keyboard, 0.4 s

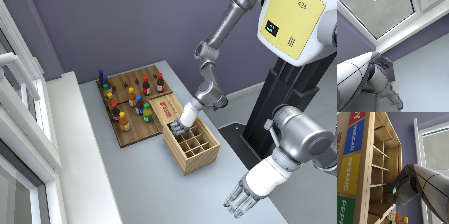R 30 840 617, -60 78 19, -31 -1 -95, 9, tips 16 33 134, 17 67 135, 7 49 67, -11 47 60. L 216 632 245, 0 100 0, 81 0 58, 104, tips 9 10 133, 25 -112 135, 7 -113 135, -11 -113 131. Base. Camera 964, 0 76 65, 100 0 0

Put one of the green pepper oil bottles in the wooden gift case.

R> r1 z2 thumb 0 -18 5 index -2 16 5
